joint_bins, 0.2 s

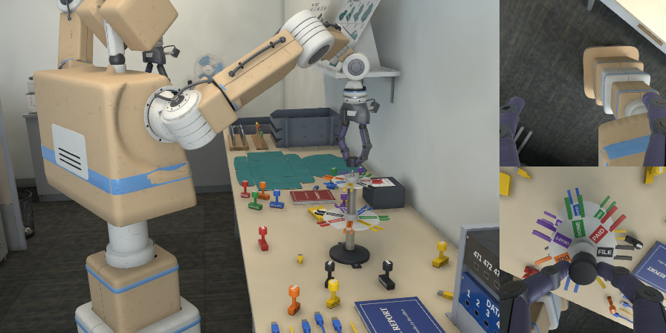R joints 127 21 -137 66 -74 43 -134, 485 -335 279, 0 0 -100, -14 -99 0, 25, tips 0 -21 145, 0 21 146. L joints 164 33 -118 121 -76 59 -100, 265 249 412, 0 0 -100, 0 -100 0, 126, tips 0 75 146, 0 -74 147. Torso joints 491. Base. Camera -501 -1069 635, 62 72 -29, 75 -66 -3

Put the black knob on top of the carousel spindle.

125 132 131 132 131 122 132 20 128 128 128 128 128 128 128 128 128 128 128 128 128 255 128 128 128 128 128 128 128 128 128 128
